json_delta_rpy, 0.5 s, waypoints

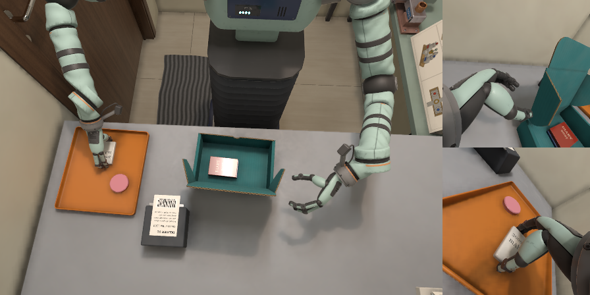R 410 -471 866, 0 0 -100, 100 0 0, 77, tips 12 -4 104, 18 86 105, 3 85 105. L 535 107 1015, -13 -87 -47, -99 9 10, 54, tips 13 -6 104, 18 -72 105, 4 -73 105. Base. Camera 695 -65 1779, -33 -3 -94, -6 100 -1

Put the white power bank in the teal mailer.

{"right": {"position": {"x": -0.3, "y": -0.1, "z": 8.7}, "grip": 0.73, "thumb": {"thumb_x": 1.1, "thumb_y": 25.6, "thumb_z": 0.3}, "index": {"index_x": -0.9, "index_y": -16.3, "index_z": 2.5}, "middle": {"middle_x": 0.0, "middle_y": -7.7, "middle_z": 0.1}}, "left": {"position": {"x": 0.0, "y": -0.1, "z": 0.0}, "thumb": {"thumb_x": 0.1, "thumb_y": 0.4, "thumb_z": 0.1}, "index": {"index_x": 0.0, "index_y": -0.2, "index_z": 0.0}, "middle": {"middle_x": -0.5, "middle_y": -0.6, "middle_z": 0.1}}}
